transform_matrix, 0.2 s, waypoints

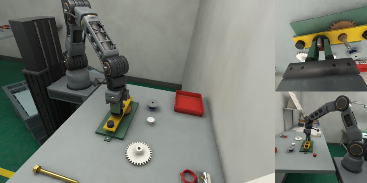R 429 -278 81, 0 0 -100, 0 100 0, 19. Base. Camera 621 -750 482, -19 83 -53, 97 25 5
matrix: -1.000 0.003 -0.004 0.429 0.003 1.000 -0.001 -0.278 0.004 -0.001 -1.000 0.081; gripper: 0.019
base: 0.000 0.000 0.000

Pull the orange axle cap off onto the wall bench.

gripper: 0.000
